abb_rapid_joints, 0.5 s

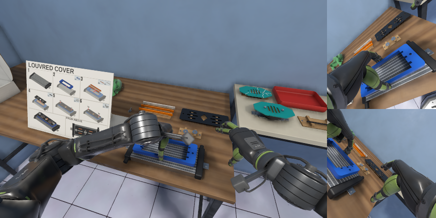R joints 50 53 -64 134 16 -57 58, 460 -87 107, 44 22 -87, 77 41 49, 96, tips 15 -10 124, 24 103 125, 6 104 125, -10 40 66, -21 39 60. L joints 48 36 -54 128 31 -102 65, 432 116 59, -1 -3 -100, -100 0 1, 79, tips 16 0 124, 24 -93 126, 6 -93 126, -10 -43 56, -22 -41 51. Torso joints 328. Base. Camera 103 23 526, 73 22 -64, 28 -96 0
T_ROB_R: MoveAbsJ [50.2,52.5,-64.1,134.4,15.7,-57.2,58.1], vmax, fine, tool0;
T_ROB_R: g_MoveTo 96.0;
T_ROB_R: Set_thumb [15.1,-10.1,123.7];
T_ROB_R: Set_index [24.1,103.5,125.1];
T_ROB_R: Set_middle [6.0,103.6,125.3];
T_ROB_R: Set_ring [-10.1,40.1,66.1];
T_ROB_R: Set_little [-21.5,39.2,59.7];
T_ROB_L: MoveAbsJ [48.1,35.6,-53.8,127.8,31.4,-101.7,65.0], vmax, fine, tool0;
T_ROB_L: g_MoveTo 78.6;
T_ROB_L: Set_thumb [15.8,0.1,124.5];
T_ROB_L: Set_index [23.9,-93.4,125.5];
T_ROB_L: Set_middle [6.1,-93.5,125.6];
T_ROB_L: Set_ring [-10.3,-42.8,56.2];
T_ROB_L: Set_little [-22.0,-41.3,51.1];
Set_torso [328.0];
Set_base [0.0,0.0,0.0];

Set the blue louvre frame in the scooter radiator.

T_ROB_R: Set_thumb [15.2,-10.1,123.9];
T_ROB_R: Set_index [24.2,103.5,125.3];
T_ROB_R: Set_middle [6.1,104.2,125.3];
T_ROB_R: Set_ring [-10.2,40.2,65.4];
T_ROB_R: Set_little [-21.2,39.2,59.7];
T_ROB_L: MoveAbsJ [46.6,35.9,-54.6,127.4,29.7,-100.1,65.2], vmax, fine, tool0;
T_ROB_L: g_MoveTo 63.8;
T_ROB_L: Set_thumb [16.4,-21.1,124.5];
T_ROB_L: Set_index [22.7,-83.1,126.0];
T_ROB_L: Set_middle [5.8,-83.2,124.8];
T_ROB_L: Set_ring [-10.5,-43.1,56.1];
T_ROB_L: Set_little [-21.3,-40.5,51.8];
Set_base [0.0,0.1,0.0];
